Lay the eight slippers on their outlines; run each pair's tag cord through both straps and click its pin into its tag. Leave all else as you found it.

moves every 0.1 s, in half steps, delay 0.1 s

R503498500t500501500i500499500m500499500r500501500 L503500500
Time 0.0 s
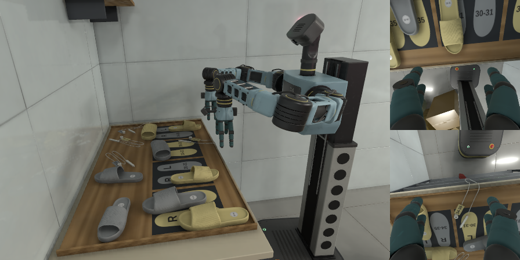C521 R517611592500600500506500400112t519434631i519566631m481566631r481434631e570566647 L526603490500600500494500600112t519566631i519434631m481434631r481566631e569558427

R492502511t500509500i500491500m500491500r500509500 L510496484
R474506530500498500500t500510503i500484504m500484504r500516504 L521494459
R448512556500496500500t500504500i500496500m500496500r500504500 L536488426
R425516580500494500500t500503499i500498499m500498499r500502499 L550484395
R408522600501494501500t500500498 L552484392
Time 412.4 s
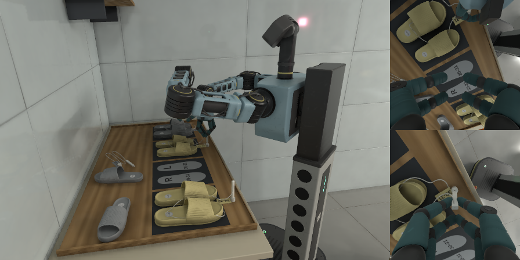C521 R509627560501600499594499465003t518490630i519510631m481505629r481495629e569569607 L486599530501600500594499466022t519519609i519481609m481481609r481519609e487555454

hold
hold
R503504500
R503508500
R503510500
R503510500
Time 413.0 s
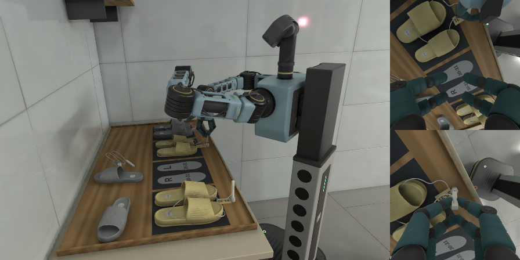C521 R509628560501600499594499465003t518490630i519510631m481505629r481495629e569569608 L486599530501600500594499466022t519519609i519481609m481481609r481519609e487555454

R503512500
R503512500
R503514500
R503516500
R503518500
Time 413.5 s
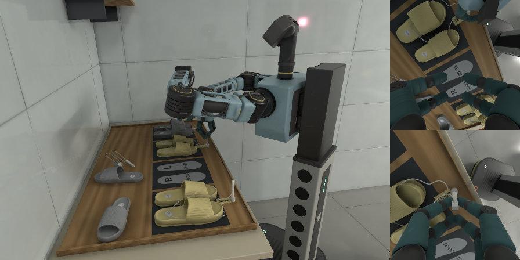C521 R509630560501600499594499465003t518490630i519510631m481505629r481495629e569570607 L486599530500600500594499466022t519519609i519481609m481481609r481519609e487555454

R503518500
R503514500
hold
hold
R503502500
R503492500
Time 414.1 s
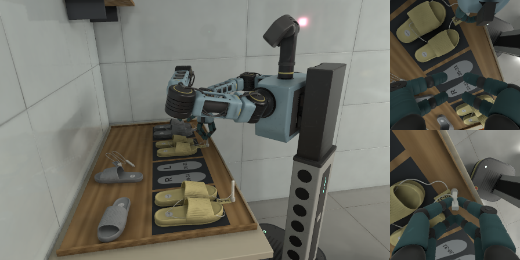C521 R509631560501600500594499465003t518491630i519510631m481505629r481495629e569570607 L486599530500600500594499466022t519519609i519481609m481481609r481519609e487555454

R503482500
R503476500
R503478500
hold
hold
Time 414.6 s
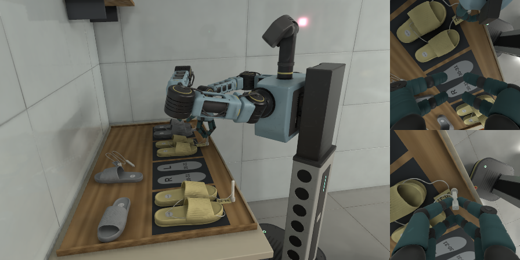C521 R509628560501600499594499465003t518491630i519510631m481505629r481495629e569569607 L486599530501600500594499466022t519519609i519481609m481481609r481519609e487555454

hold
hold
R504506501
R504512501
R503518500
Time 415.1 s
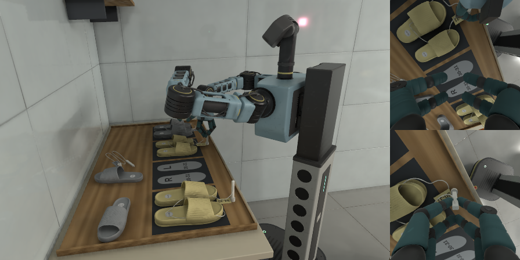C521 R509628560501600499594499465003t518491630i519510631m481505629r481495629e569569608 L486599530501600500594499466022t519519609i519481609m481481609r481519609e487555454

R503518500
hold
hold
hold
hold
Rt500522487
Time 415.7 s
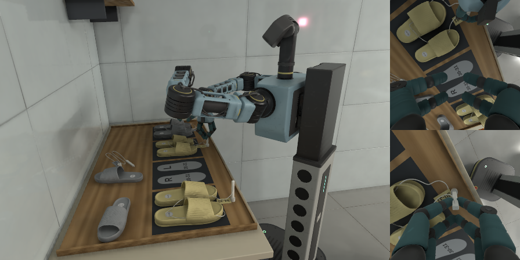C521 R509630560501600499594499465003t518491630i519510631m481505629r481495629e569570608 L486599530500600500594499466022t519519609i519481609m481481609r481519609e487555454

Rt500515492i500474484m500479486r500521486
Rt500500498i500494495m500499497r500501497
Rt500490501i500509500m500514501r500486501
Rt500488502i500512501m500516502r500484502
Rt500489502i500513501
Rt500495501i500507501
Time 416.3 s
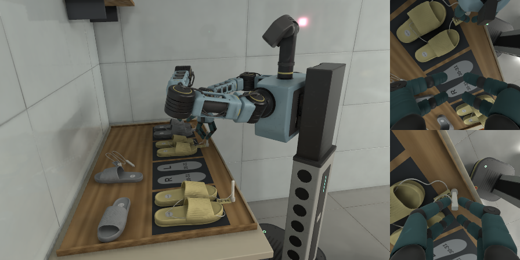C521 R509631560501600499594499465011t518485630i519513630m481510629r481490629e569570608 L486599530501600500594499466022t519519609i519481609m481481609r481519609e487555454

Rt500499500i500502500
Rt500501500m500501500r500499500
hold
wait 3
R503482500
R503462500
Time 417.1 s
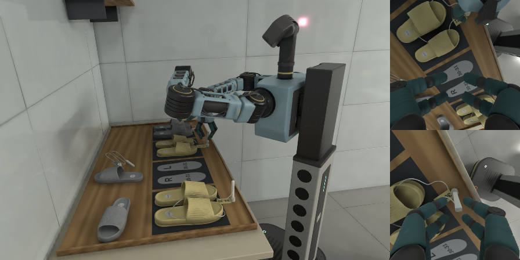C521 R509631560501600499594499465027t518479631i519522631m481521631r481479631e570570608 L486599530501600500594499466022t519519609i519481609m481481609r481519609e487555454

R503438500
R503426500
R503430500
R503444500
R501464501
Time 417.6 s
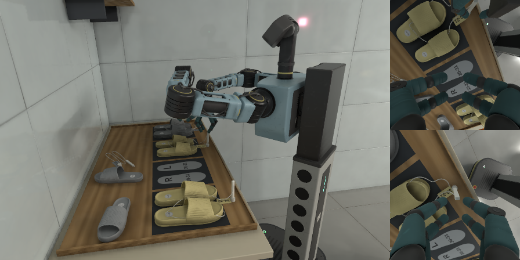C521 R509619560501600499594499465027t518479631i519522631m481521631r481479631e570565608 L486599530501600500594499466022t519519609i519481609m481481609r481519609e487555454

hold
hold
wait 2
Lt500501502i500498502m500498502r500502502
Lt500511513i500489513m500488513r500511513
Lt500526520i500471521m500471521r500529521
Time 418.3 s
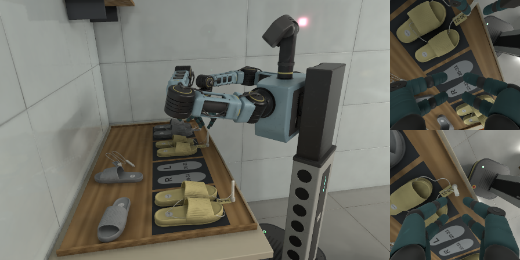C521 R509615560501600499594499465027t518479631i519522631m481521631r481479631e570563607 L486599530501600500594499466023t519520610i519481610m481481610r481519609e487555454

Lt500537519i500460519m500460519r500540519
Lt500535510i500464511m500465511r500536511
Lt500522502i500478503r500521503
Lt500510499i500489499m500489499r500511499
Lm500495499r500505499
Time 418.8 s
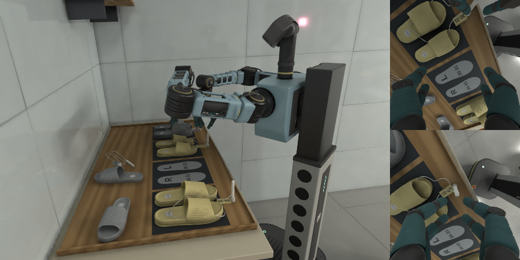C521 R509615560501600499594499465027t518479631i519522631m481521631r481479631e570563607 L486599530501600500594499466108t519563632i519439632m481439632r481561632e487555454

Lr500503500
R513496510 L500500497500492500500t500488500i500512500m500512500r500487500
R532492531 L491502492500476500500r500487500
R556484560 L481506485500450500500t500489500i500512500m500512500
R582476591 L471510478499426501500t500491499i500510499m500510499r500491499
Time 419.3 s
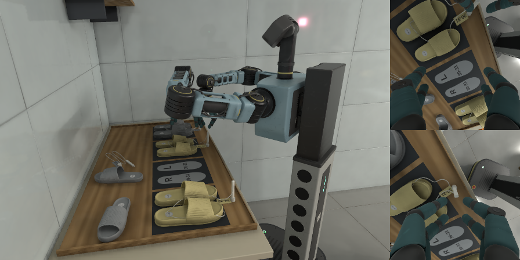C521 R511615562501600499594499465027t518479631i519522631m481521631r481479631e571563609 L485600529501600500595499470097t519556632i519443632m481443632r481557632e487555454

R602472613 L464512471499408501500t500491500i500513501m500513501r500487501
R613468624 L459514468499398501500t500497500i500503500m500503500r500496500
R619468627501500499500 L456516465499392501500t500489500i500517500m500517500r500482500
R619468627 L454516464499390501500t500501500i500498499m500498499r500502499
R618468629 L454516464499390501500e511508474
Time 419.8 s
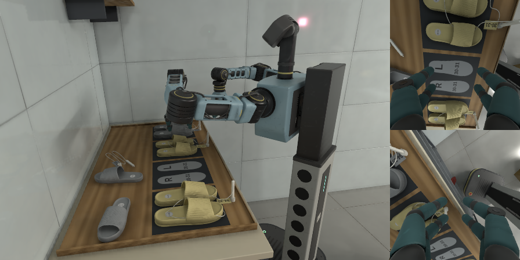C521 R528610581500600499594500465027t518479631i519522631m481521631r481479631e593562628 L478602524501600500597499525077t519547631i519454632m481454632r481546631e489558449

R619468630 L456514465500390503500t500505500r500508500
R618466629501500499500 L459514468499392501500
R616468624 L461514468499392501500i500498500r500502500
R602472610 L461514468499392501500
R580478587 L460514467499390501500
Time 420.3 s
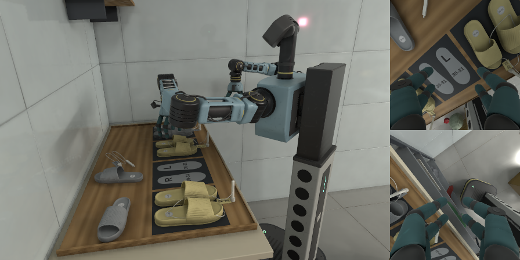C521 R554602611499600499594501465027t518479631i519522631m481521631r481479631e625562637 L468606516501600500543500590078t519547631i519453631m481453631r481547631e491560444

R556484557 L459514468499390501500
R530492529 L459512468499390501500
R513496513 L459514468499390501500
L459514468499392501500e506502491
L457514467499392501500e506500491
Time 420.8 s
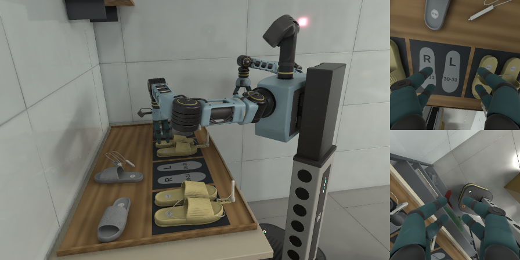C521 R565600623500600499594500465027t518479631i519522631m481521631r481479631e638563636 L459609510501600500465501593079t519547631i519452631m481453631r481548631e492562442

L457514467500392503500e504502493
L456514465499390501500e503500497
Re500496500 L456514465500390500500
L454514464500390500500
L454516464499390501500
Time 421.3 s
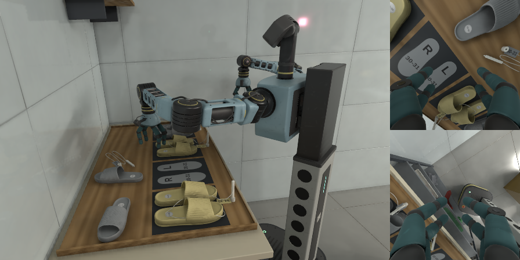C521 R565600623500600500594500465027t518479631i519522631m481521631r481479631e638563636 L449612503501600500408501540079t519547631i519452631m481453631r481548631e493563441

L454516464499392501500
L456516465499392501500
L456514465499392501500
L456514465499390501500
L456514465499390501500
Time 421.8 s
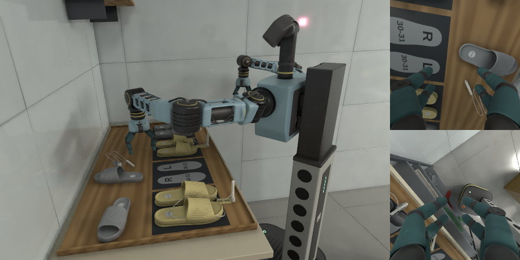C521 R565599623500600500594500465027t518479631i519522631m481521631r481479631e638562636 L439616496501600500407501463079t519547631i519452631m481453631r481548631e493563441

L457514467500390503500
L457514467500392503500
L459512468499396501500
L466512472500410500500
L474508478500428500500
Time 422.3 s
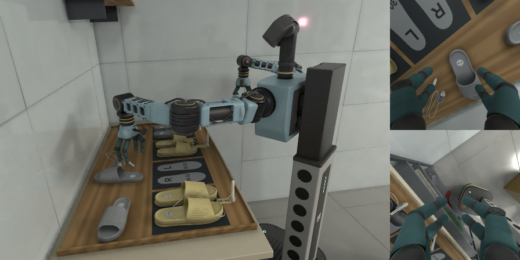C521 R565599623500600500594500465027t518479631i519522631m481521631r481479631e638562636 L429619488500600500462500408079t519547631i519452631m481453631r481548631e491564443

L484506485499452501500
L491502492
hold
hold
L503498500501500501500
